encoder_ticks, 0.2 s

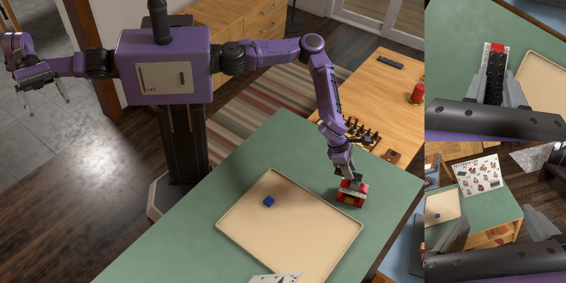R joints 146 100 83 130 87 84 -22, 410 -296 1307, 73 48 -48, 58 -81 7, 94. L joints 78 103 86 103 40 77 53, 400 652 930, 20 42 -89, 91 -42 0, 31. Torso joints 781. Camera 1225 213 2033, -67 -4 -74, 0 100 -5
3712,3188,2991,3529,3035,3005,1797,94,2939,3215,3032,3216,2502,2924,2656,31,781

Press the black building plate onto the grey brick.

3712,3188,2990,3529,3035,3005,1797,94,2941,3201,3028,3187,2512,2913,2646,16,781
